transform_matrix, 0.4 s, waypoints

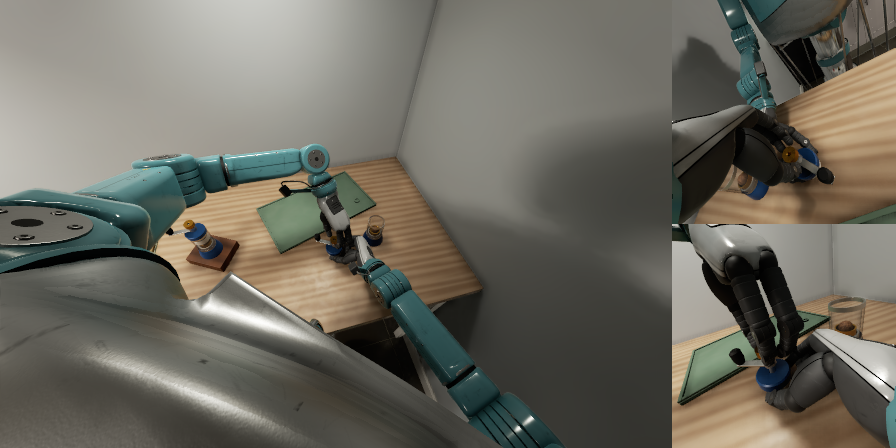R 388 204 16, -15 80 -58, 98 18 0, 21, tips 14 21 124, 14 69 125, 6 45 63. L 387 210 77, -4 1 -100, 32 95 -1, 28, tips 15 -26 124, 24 -68 125, 6 -68 125. Base. Head 30 54. Camera 99 37 606, 51 30 -81, 51 -86 0
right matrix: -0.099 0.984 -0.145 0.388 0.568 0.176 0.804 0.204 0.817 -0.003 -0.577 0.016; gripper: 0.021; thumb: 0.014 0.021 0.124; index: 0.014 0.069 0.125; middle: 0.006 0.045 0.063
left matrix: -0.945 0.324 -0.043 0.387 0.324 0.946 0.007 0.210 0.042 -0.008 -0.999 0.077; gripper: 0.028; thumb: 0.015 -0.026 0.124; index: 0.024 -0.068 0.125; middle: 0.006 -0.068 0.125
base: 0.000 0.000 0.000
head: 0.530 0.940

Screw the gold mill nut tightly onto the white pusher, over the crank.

right matrix: -0.096 0.985 -0.141 0.388 0.570 0.171 0.804 0.205 0.816 -0.003 -0.578 0.016; gripper: 0.006; thumb: 0.016 0.045 0.118; index: 0.018 0.046 0.118
left matrix: -0.899 -0.437 -0.021 0.387 -0.437 0.900 -0.014 0.210 0.025 -0.004 -1.000 0.077; thumb: 0.016 -0.026 0.124; index: 0.024 -0.067 0.125
head: 0.528 0.940
